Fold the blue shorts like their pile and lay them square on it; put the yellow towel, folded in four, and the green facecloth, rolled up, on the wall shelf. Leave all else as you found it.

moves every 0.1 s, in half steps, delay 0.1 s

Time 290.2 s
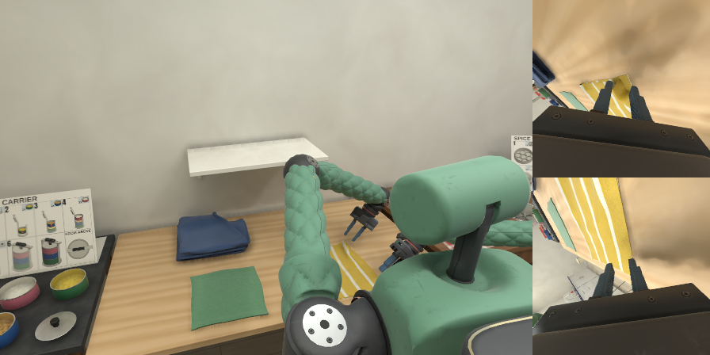C524 R604704491428567482565574519033e755644450 L586705549443581485576544451035e526602489

R517460507521484485504 L505454497499512478503e466482497
R499466504523478485500 L478458486498514477500
R493470505524474488503 L471464481498516477503
R497476506524474490500 L469470481497514479500
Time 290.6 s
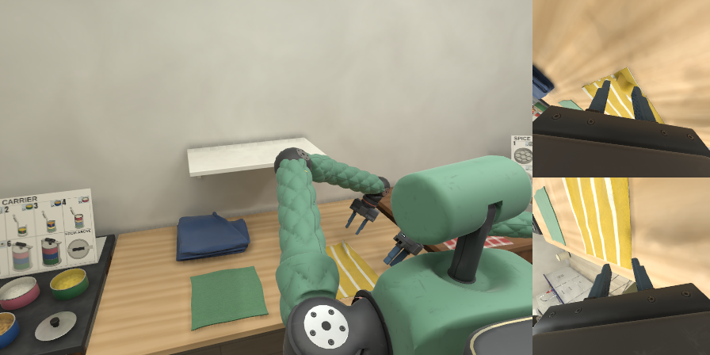C524 R607696493439577484567562540039e755639451 L586696548457590490577530443041e514595487

R499480506524474490504 L471472479499514482503
R499482508524472490500 L470474475499514484500
R497484508524472490503 L468478475497514483503
R497486508522472489500 L464480474497514481500e437500490
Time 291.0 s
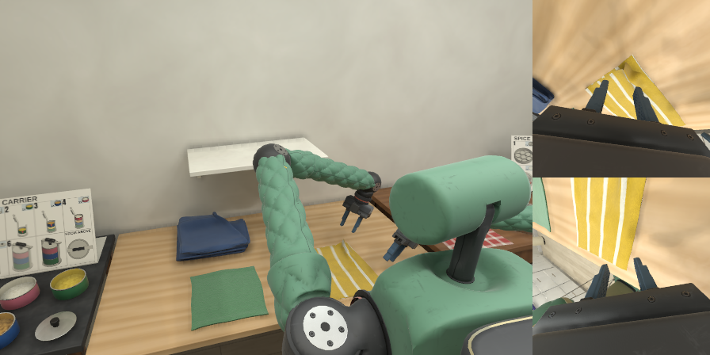C524 R607693495446583486562551560047e753638454 L581691544466594492574522436047e502592485

R496488510522470489504 L464482474499516482503
R494488509520470489500e479488531 L462486472499516482500
R494490509518470487503 L462492470499516484503
R494492511516470486500 L461494467499518484500
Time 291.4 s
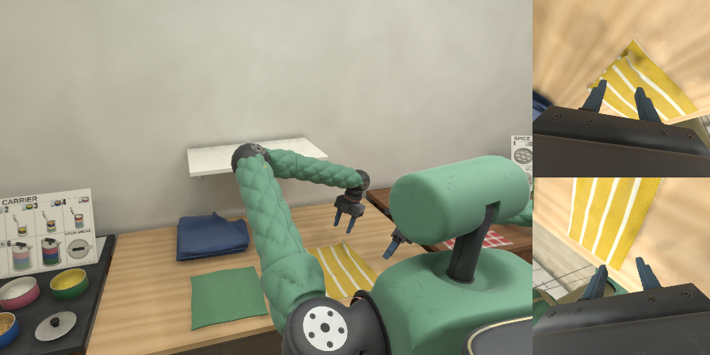C524 R607692497455589489551536578054e749636459 L574689539478597494568512428053e486590481

R492494513516470486500 L461496465501518484500
R490494515516470486500 L459498463501518484500e428516479
R486494514516468486505 L460498459501520484505e431516477
R484494514516468488500 L460496459501520484500e431518475
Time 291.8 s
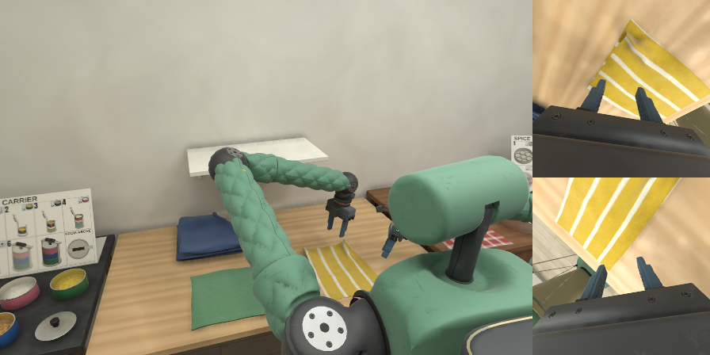C524 R605691500466593490535522591059e744633466 L566689532488599497559505419058e470591475

R480494513514468488500 L460498457503520484500e431522473
R479494515514468488500 L460498457502520486500e434522471
R477496517514466488504 L457500453502520486504e434526469
R477496517512468490500 L459502453502520488500e436524468
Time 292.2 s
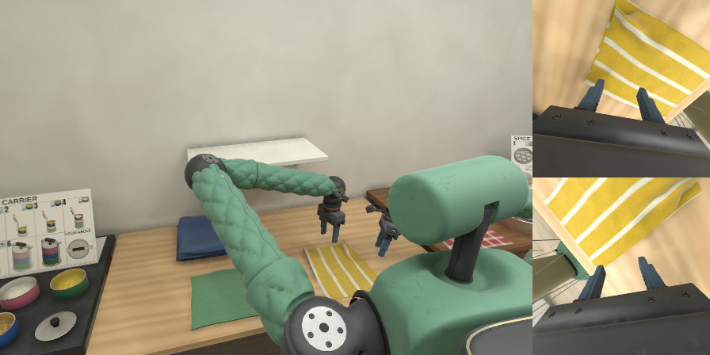C524 R601690504476597494513510599063e737631474 L558689524499600500547500412062e454593468

R477496517510468489500 L459500453502520488500e437524466
R477496515508470489500 L464500458504518488500e444522467
R480496513508472489500 L468500460504516490500
R484498510507480493500 L474500470503512494500
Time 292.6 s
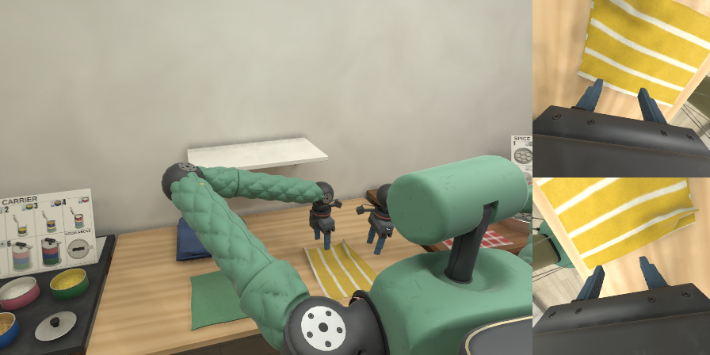C524 R597690508484599495491503600062e729629481 L550690514507600502534500406062e440596459

R489496506505486495503 L481498479501508496503
R493498503503492496500 L490498486501506496500
hold
L499498496
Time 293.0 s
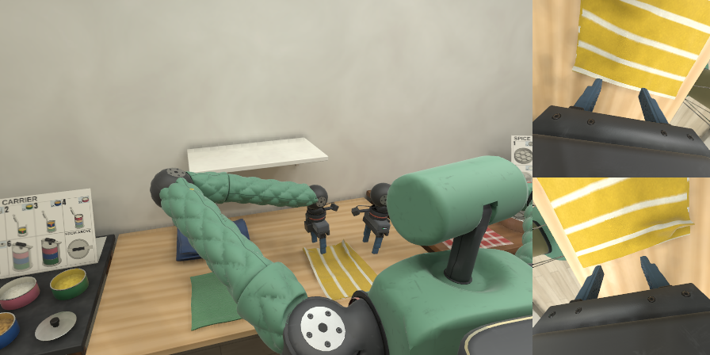C524 R595690509488599497482501598065e724628484 L547690511511599503528500404065e434598454

hold
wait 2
R496500499500498500500 L501502494
R491506503 L504508490
R485514506500496498500 L506514485500502500500
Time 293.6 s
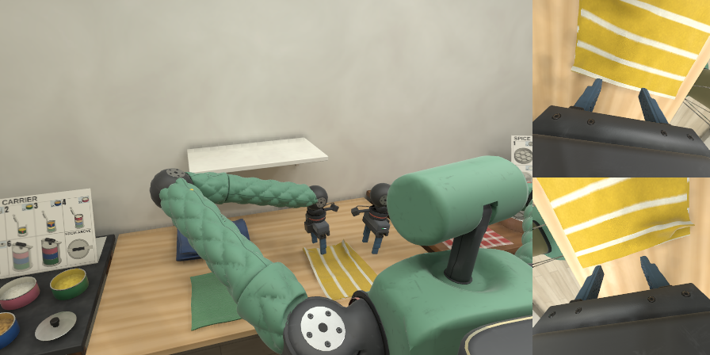C524 R594691509488599497481501598065e724629485 L547691510511599503528499404065e433598454

R481520507502494498497 L507520483500504500497
R479524507502494498500 L507524481
R481528507500496498500e475514520 L507528479500502500500
R483528507500496498500e477512519 L507528481500502500500
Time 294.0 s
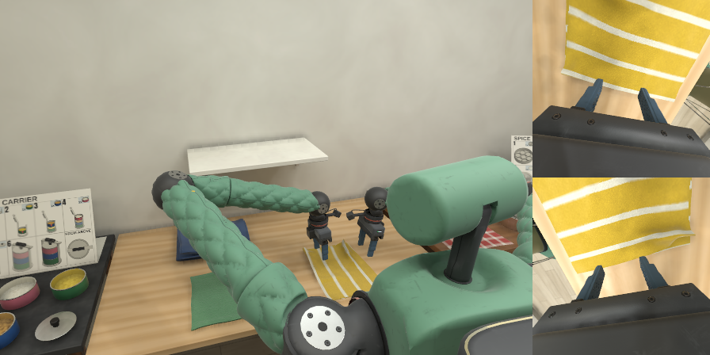C524 R590696511489599497477500597062e719631488 L549696507511599502526499404062e434601456

R485530506502496500500e477514517 L507532483
R487532504502496500500 L504532486502502500500e510520514
R491532503 L502532490e510520514
R494532501 L499532496e510524514
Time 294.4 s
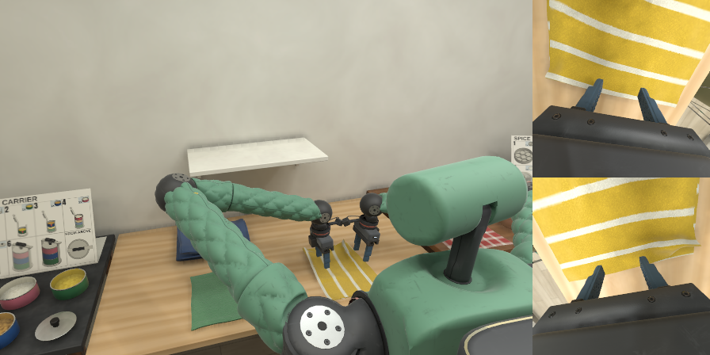C524 R588703513490599498475500597062e716633490 L550703504510599503525500403062e435603458

R496534499 L499536496e508532513
R498532502 L498534498e510530514
R498530500 L499532496e506524511
R498524498 L498524498
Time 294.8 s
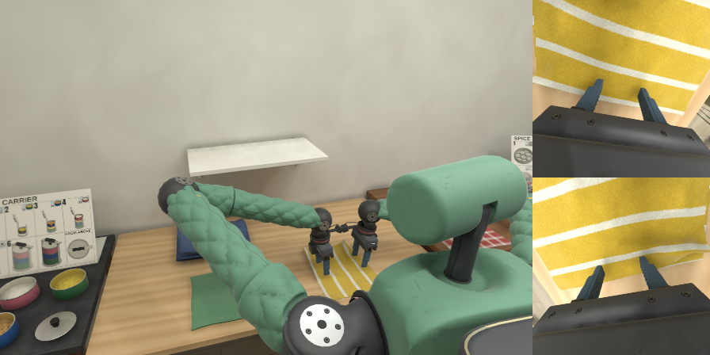C524 R587710513490599497475500597062e715636491 L550710504510599503525500403062e436607459

R498514498 L500514498
R498504498
R498500498
R498498498500500500490 L498500498500500500490
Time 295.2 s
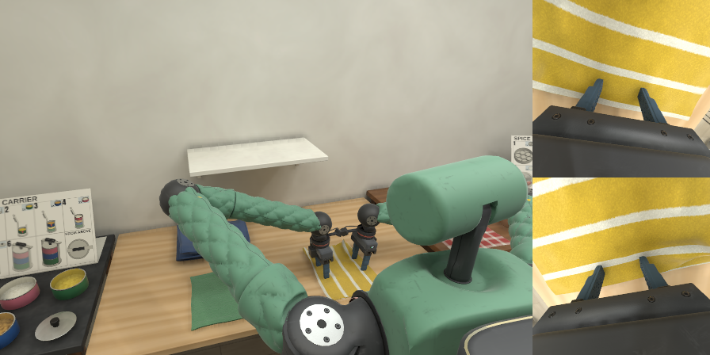C524 R587713513490599498475500597062e715638491 L550713504510599503525500403062e436608460

hold
hold
hold
R498498498500500500492 L500498498500500500492
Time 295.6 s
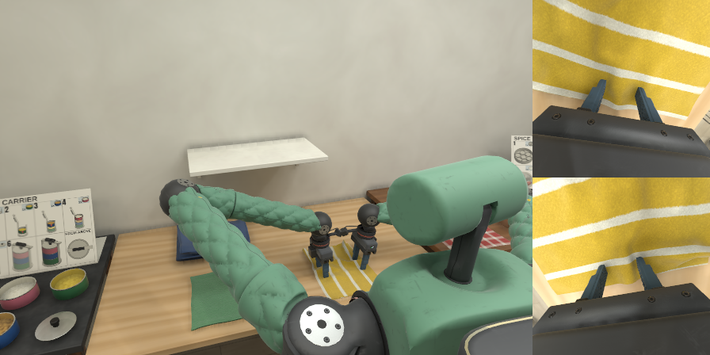C524 R587713513489599497475500597053e715638491 L550713504510599503525500403052e436609460

hold
hold
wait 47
R500498498500500500490 L498500498500500500490
hold
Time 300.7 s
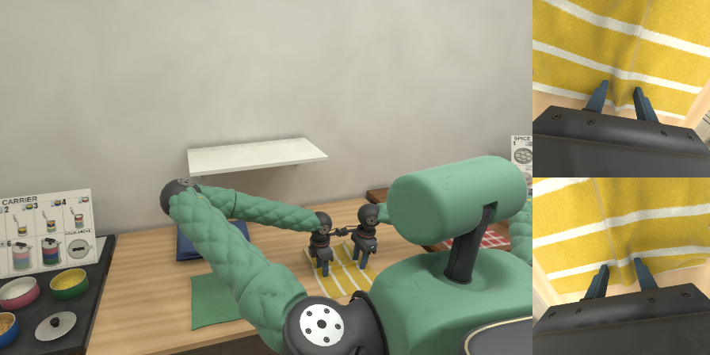C524 R587713513489599497475500597045e715638491 L550713504510599503525500403044e437609460

hold
R498500498
hold
hold
R498498498500500500492 L498500498500500498492
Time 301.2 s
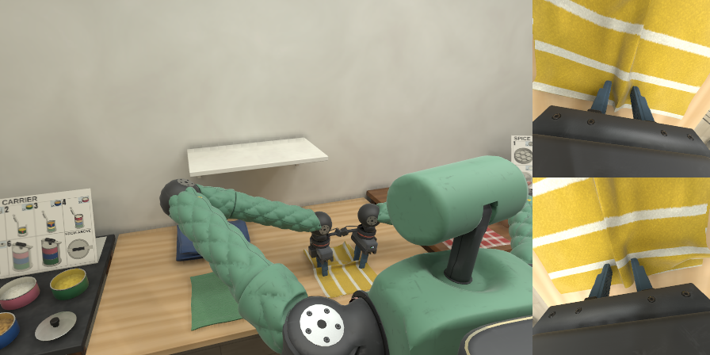C524 R587713513489599497475500597035e715638491 L550713504510599503525500403034e437609460

hold
L498500498500500500500
hold
hold
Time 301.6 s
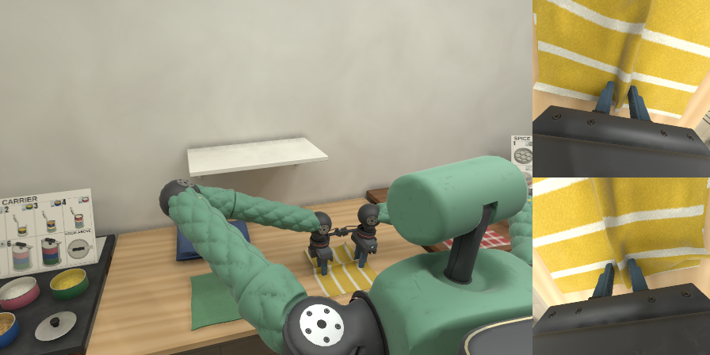C524 R587713513489599497475500597027e715638491 L550713504510599503525500403027e436609460

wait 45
R498500498500500500490 L500500498500500500490
hold
hold
hold
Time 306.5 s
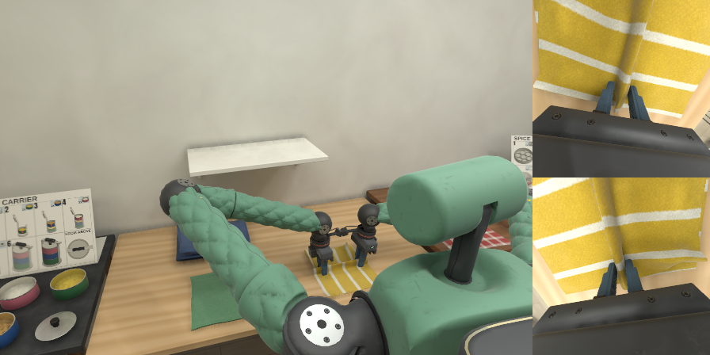C524 R587713513489599497475500597017e715638491 L550713504510599503525500403017e437609460

hold
hold
R498500498500500500493 L498500498500500500493
hold
R498500498500500500497 L498500498500500500497
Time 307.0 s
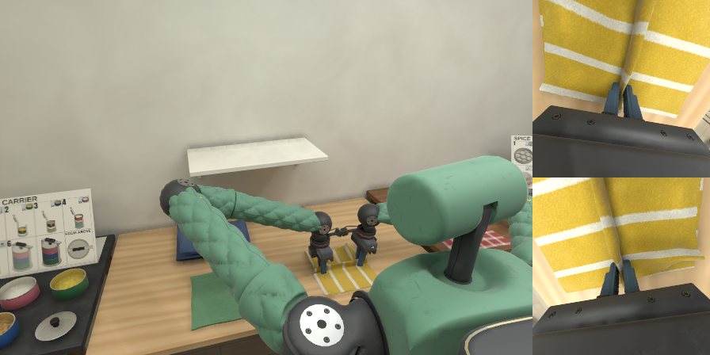C524 R587713513489599497475500597010e715638491 L550713504510599502525500403010e437609460

hold
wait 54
R498490498 L499490496
R498478498 L499478496
R498460498502500500500 L498460498502500500500
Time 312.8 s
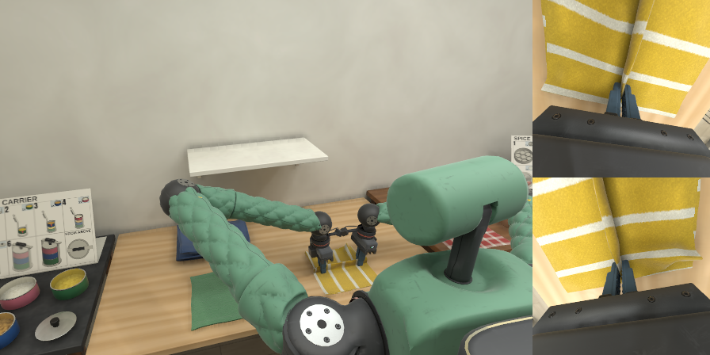C524 R587712513489599497475500597005e715637491 L550712504510599502525500403005e436608460

R500446498504500501500 L500446498504500501500
R500432498504500501500 L500430498504500501500e496468489
R500424498504500501500 L498424498504500501500e498462488
R498420498506500501500 L498420498506500501500e496462485
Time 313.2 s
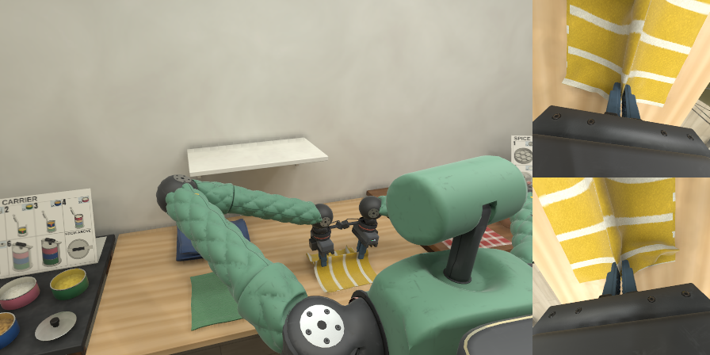C524 R587703513489599499475498597005e716634490 L550703504510599504525502403005e435603458

R498418500508500501500 L498418498508500501500e497462483
R498418500508500501500 L500418498508500501500e500464486
R498416500508500501500 L498418500508500501500e499464484
R496418499510500502500 L498418500510500502500e499464484
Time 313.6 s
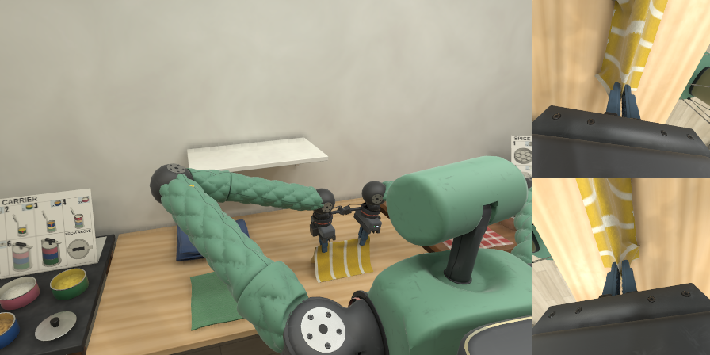C524 R587686513488599504475493597005e718626489 L550686504509599509525507403005e434593453

R494416501512500502500 L496416499512500504500e497462481
R491418503514500502500 L491418503514500504500e497462479
R489418504515500504500 L489418504515500504500e496464477
R485416506517500505500 L487418506518500503500e494468475
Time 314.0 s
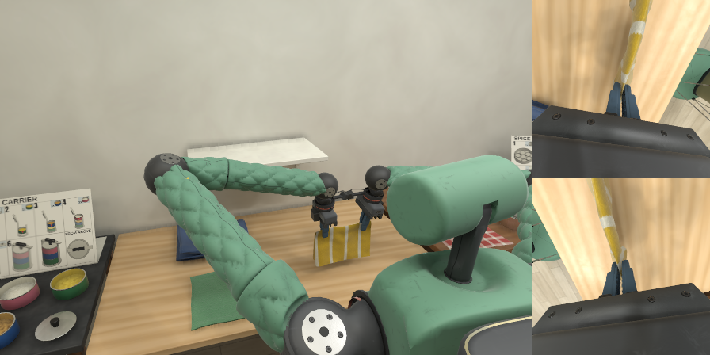C524 R587670514486598512475485596005e718618488 L550670504506598517525515404005e433584448

R485418508517500505500 L485418508517500505500e492466472
R482418509519500505500 L482418509519500505500e492466472
R480420509519500505500 L482420511519500505500e492468472
R478418511521500505500 L478418513521500505500e491470470
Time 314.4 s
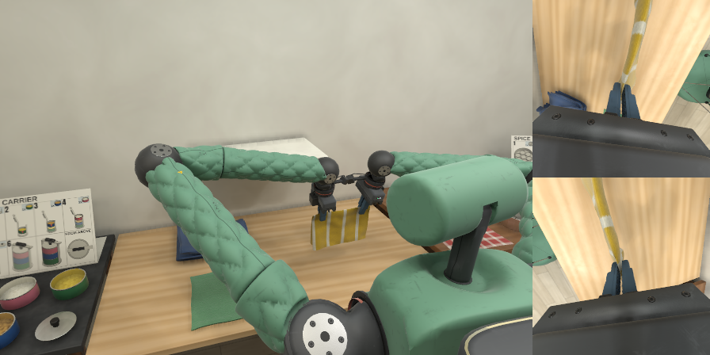C524 R583651516482595526476470592005e717608487 L546651507503595531524530408005e431573439

R478420513524500504500 L476420512521500505500e491476470
R475418514524500504500 L475416514523500506500e489476468
R475418514523500506500 L475420514523500506500e491478470
R475420518523500506500 L475422518523500506500e490482472
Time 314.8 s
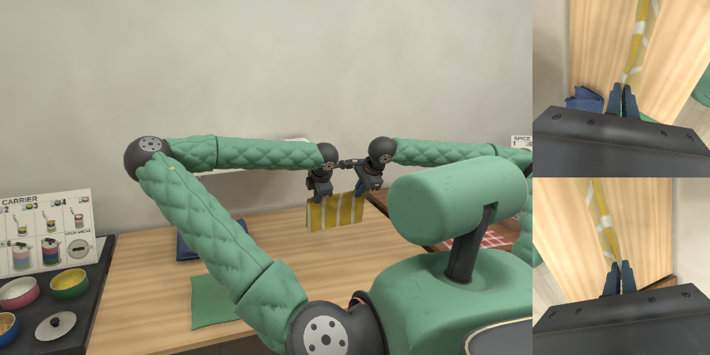C524 R579637519479590539477457587005e715602488 L542636509500590544523543412005e429568433

R475420520523500506495 L475420520523500506500e490484474
R472424522523500506500 L472422522523500506500e490486476
R470420524523500506500 L470420524523500506500e490488476
R468426525521500505500 L469426528523500506500e489494478
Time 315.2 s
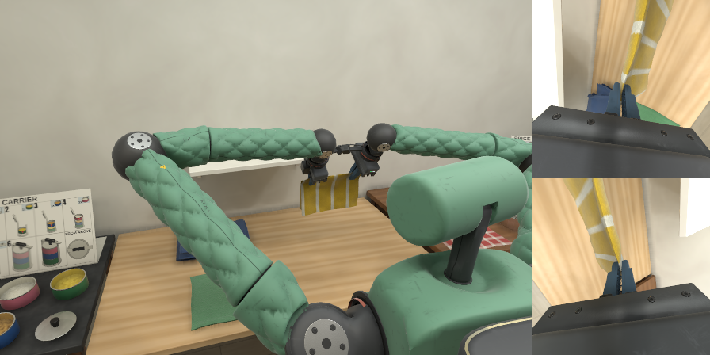C524 R574621524475581553479442579004e711595488 L537620514496581558520557421005e427563425

R467428531521500505500 L467430531523500506500e491496482
R464430537523500506500 L466432537521500505500e490498486
R463432541523500506500 L463432541521500505500e490502488
R463436543523500506500 L463436543521500505500e491506491
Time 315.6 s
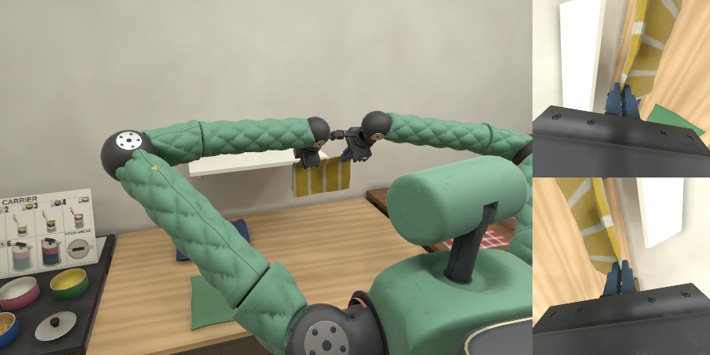C524 R566604531472570566482429568004e703588490 L529604522493570571517571432005e424561418

R463438545521500505500 L461440542521500505500e491508493
R460440546521500505500 L460440546521500505500e492508497
R460444546521500505500 L462444547522500503500e492510501
R460446548523500506500 L460444550522500503500e493512503
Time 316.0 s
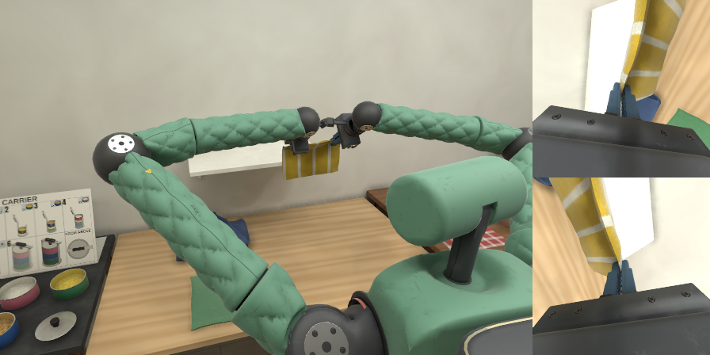C524 R558594540470560574485420558004e698585491 L521594530491560579515580441005e422562416

R462450547521500505500 L462450547519500505500e495512505
R467456543519500505500 L465454543519500505500e497512508
R472460538515500504500 L472460538517500505500e498512510
R480470527512500504500 L478470527512500502500e500510510
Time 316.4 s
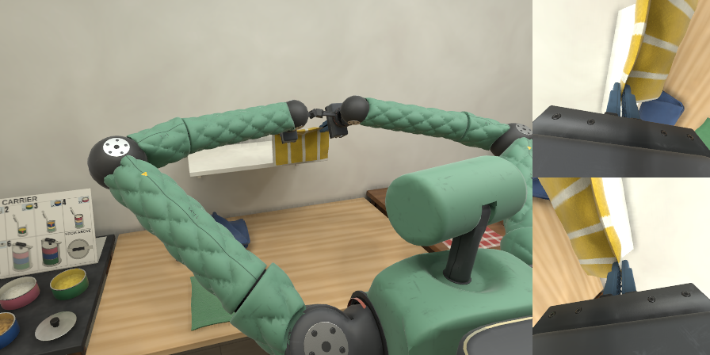C524 R549583551468547583488412545004e689582494 L512583541489547588512588454005e420563414

R487480516508500503500 L487480516508500501500
R497488508 L495488507
R500494500502500500500
R502496498502500500500
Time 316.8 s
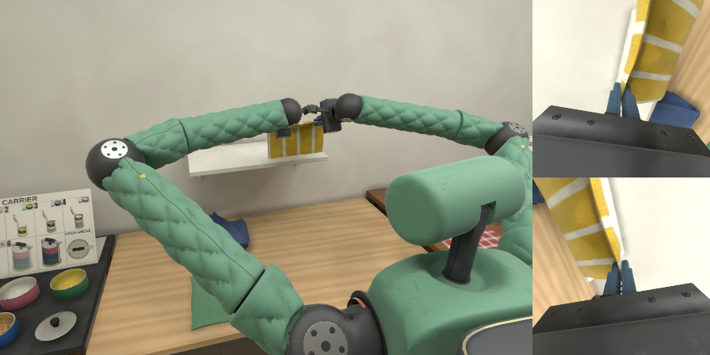C524 R546580555467543584489410541004e687582495 L509580545488543590511590459005e419564414

hold
hold
hold
hold
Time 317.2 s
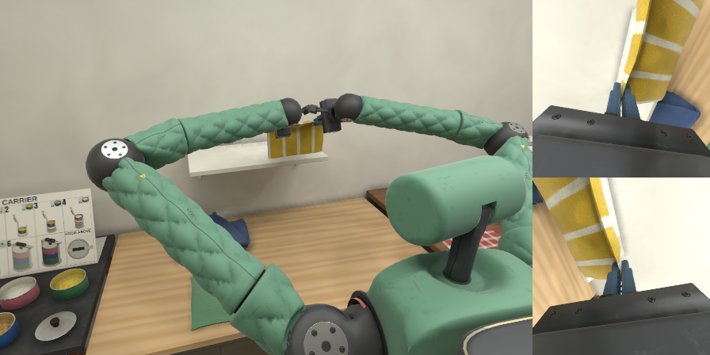C524 R546580555467542585489409541004e687582495 L509580545488543590511590459005e419564414

R505496497 L507496497
R509496497 L509496497
L509496497
hold
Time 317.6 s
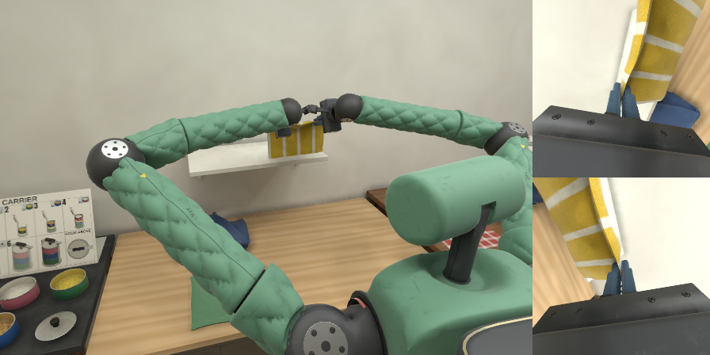C524 R547580555467542585489409541004e687582495 L510580545488543590511590459005e420564414

hold
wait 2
R499498508 L501496508
R497498520 L497496520502500500500
R492498537502500500500 L492498537
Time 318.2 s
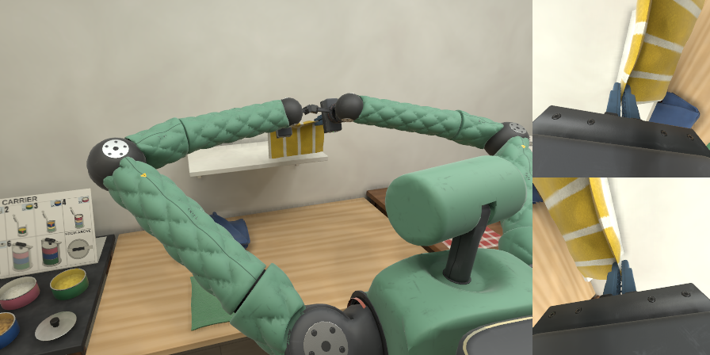C524 R546580555467542585489409541004e687582495 L510580546488542590511590459005e420564415

R488498551e475512514 L488500551
R485498558e471512516 L485498558502500502500
R484498560504500501500e467514517 L484496560504500503500
R484498560e467518519 L484498560504500501500e520508540
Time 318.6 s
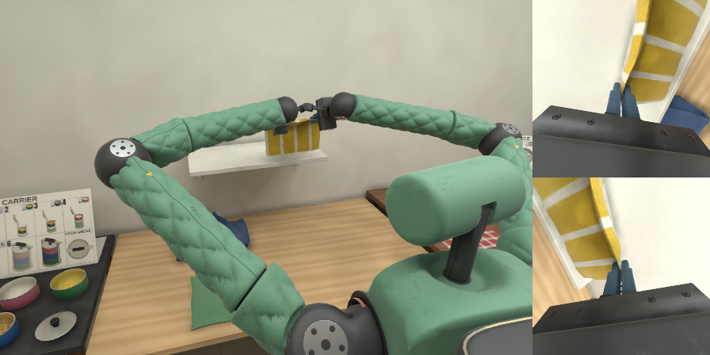C524 R543580565467542585489409541004e683583497 L506580556488542590511591459005e421565419

R484498562504500503500e464520521 L486498563e522510542
R486496563504500503500e463520518 L486496561504500501500e522510542
R488498561e463520518 L486498561
R486498561504500501500e461520518 L486500561504500501500
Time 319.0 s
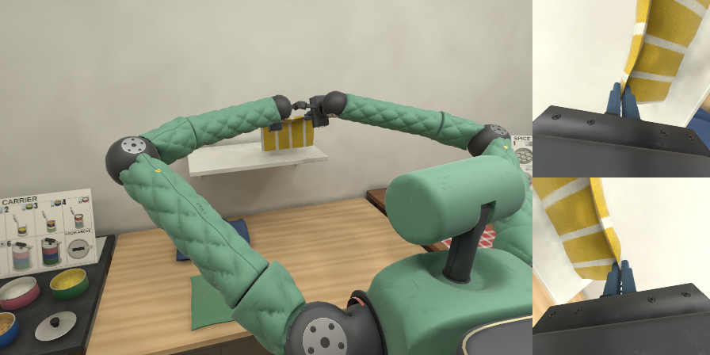C524 R539581581467540586490408539004e675586500 L502581571488540591510592461005e425566427

R486500563e456520519 L486498563504500501495
R486500563504500501500e456522519 L484500562504500501500
R488500563506500501500e457520517 L486500563504500501500
R488502563 L488502563504500503500
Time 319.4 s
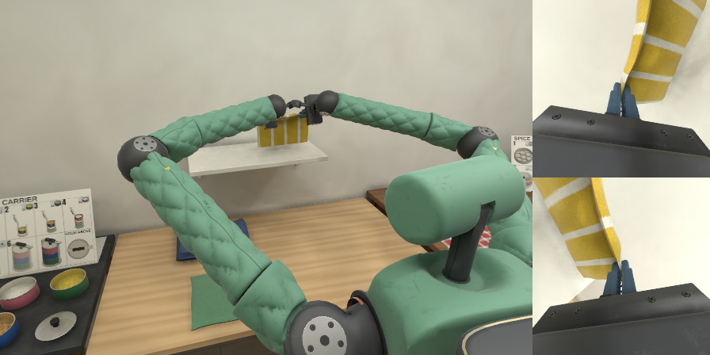C524 R535581592467538586490408537004e670587502 L499581583488538592510592463004e428568432

R489504559504500503500 L488504561504500503500
R489506559506500503500 L489506559506500501500
R489508555 L490506553e529520545
R491506541504500501500 L491506541504500501500
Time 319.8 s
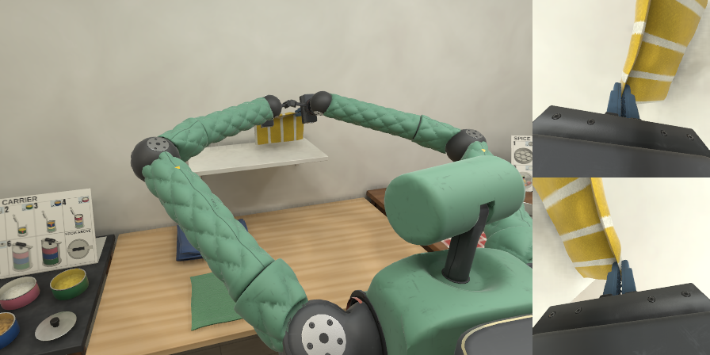C524 R532583606466536587491407535004e663590505 L495583596488536592509593465004e432571439

R496502526 L496500526
R501502506 L501502506
R503504492 L505506493
R507514481 L507514483
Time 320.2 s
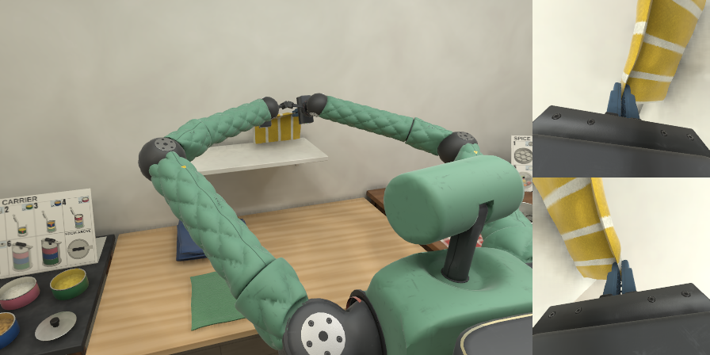C524 R530585612466534588491406533004e659592506 L494585603488535593509594466004e434572442

R508522477 L506522477
R508526473e510520504 L508526473
R509526471e510516504 L511528471
R511526469 L511526469
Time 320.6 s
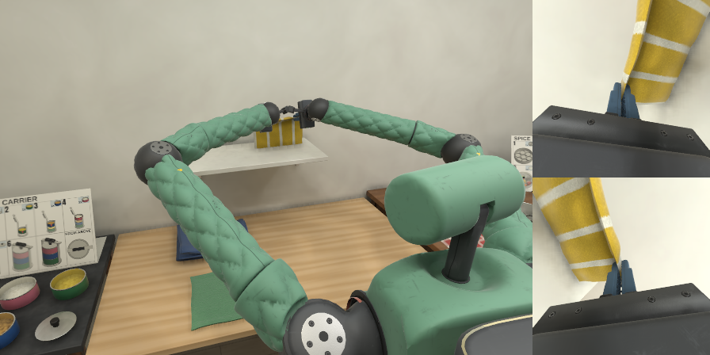C524 R531590608466534588491406533004e664594506 L495590598488534593509594467004e431575440

R511526467 L509526467
R509526467498500500500 L509526467498500500500
R509526467496500499500 L511524467494500499500
R511526467494500499500 L511524467494500499500e500506502
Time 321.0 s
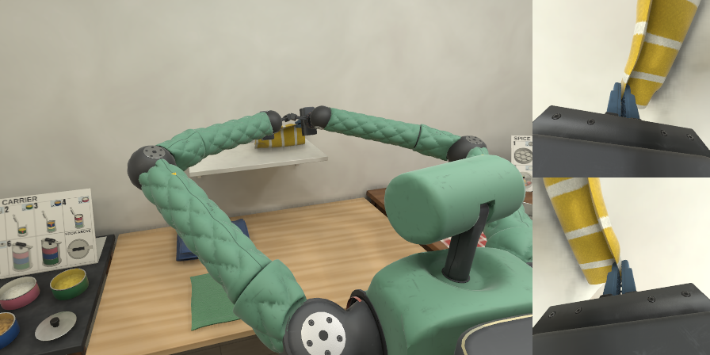C524 R533595602466535588491406534004e667596506 L496595593488535593509594466004e428576438

R511524467492500499500 L511522467494500499500
R512524465492500499500 L512524465492500499500
R510524465492500499500e506508501 L510522465492500499500
R510526465492500499500 L510526463492500499500
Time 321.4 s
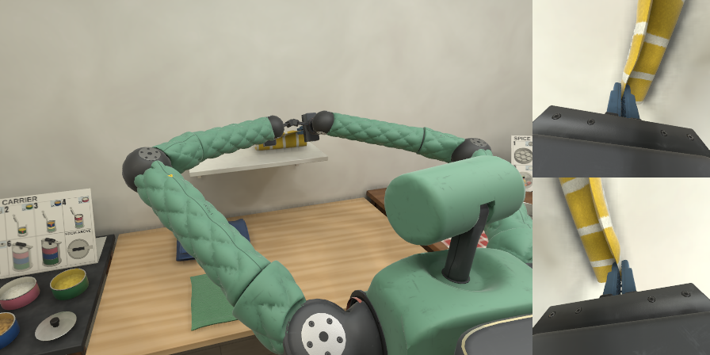C524 R535602595467540586490408539004e672598505 L498602585488540591510591461004e426576435

R510524465492500497500 L510524465492500499500
R510526463490500496500 L512526465490500498500
R512524465490500498500 L511524467488500496500
R511522467488500498500 L511524467488500496500
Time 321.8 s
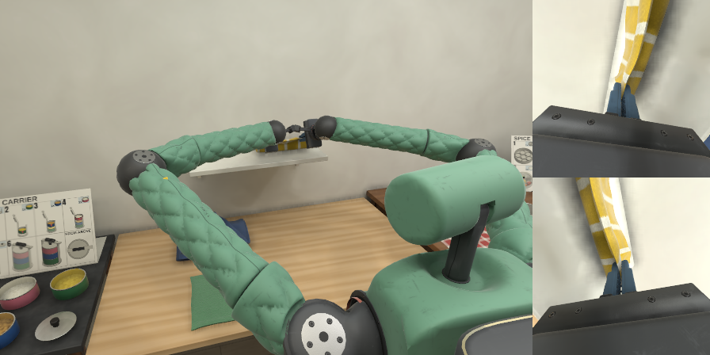C524 R536607589468545583488411543004e674598505 L499607579488545589511589456004e424577433

R511522469488500498500 L511522467490500498500e503502505
R508514475492500499500 L510516473492500499500
R507510483494500499500 L507508483494500499500
L504504490496500499500
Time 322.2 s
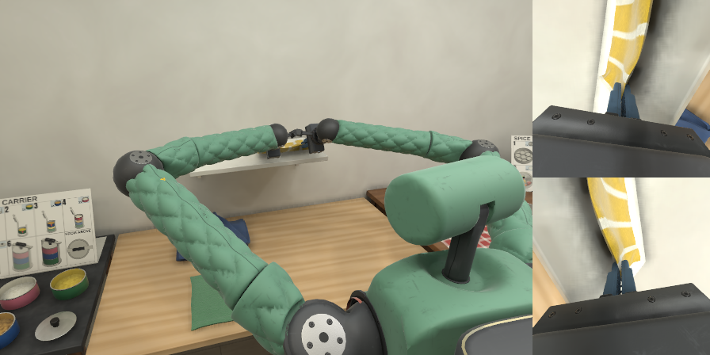C524 R538612583468551580487414550004e677599504 L501612573489552585513585450004e423577432

hold
hold
R503496496
hold
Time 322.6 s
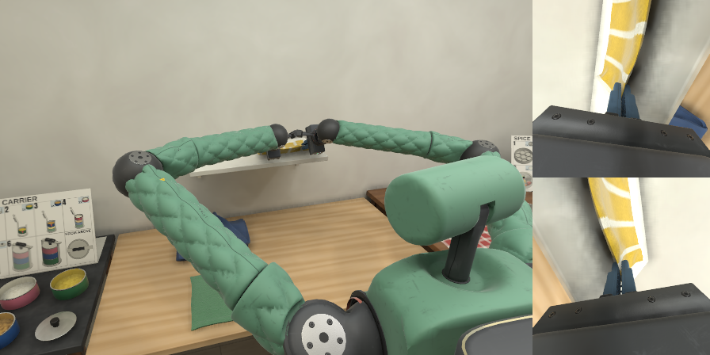C524 R538613582468552579487415551004e676599504 L501613572490553584513585449004e423577431

hold
L502494498
L502494498
hold
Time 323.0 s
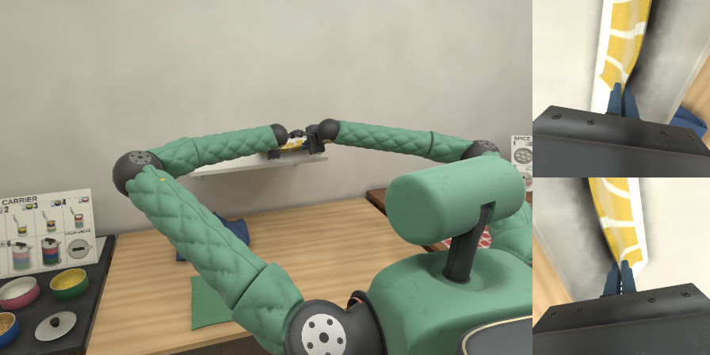C524 R538613582468552579487415551004e677599504 L501613572490553584513585449004e423577431

R503496496
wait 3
L502496498500500500510
L502496498500500500503
R502496498500500500510 L503496496500500500506
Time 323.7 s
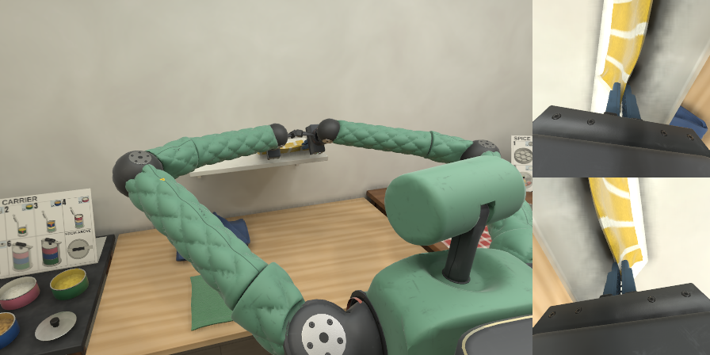C524 R538613582468552579487415551004e677599504 L501612572490553584513585449006e423577431

R502496498500500500508
hold
hold
R503496496500500500510 L502496498500500500510
